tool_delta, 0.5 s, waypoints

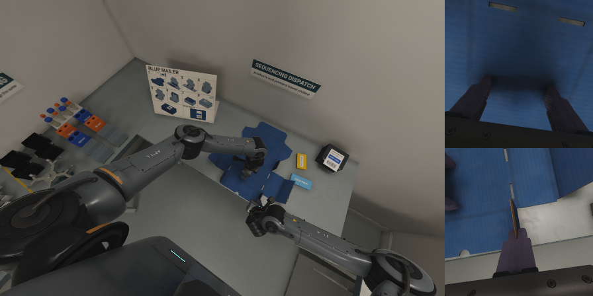R 183 811 36, 25 88 40, 85 0 -53, 2. L 146 852 212, 0 100 0, 53 0 85, 80. Base. Camera 1667, 0 92 39, 100 0 0

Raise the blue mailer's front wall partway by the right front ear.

R508500495500483500502 L501497512500500500500 B500500500
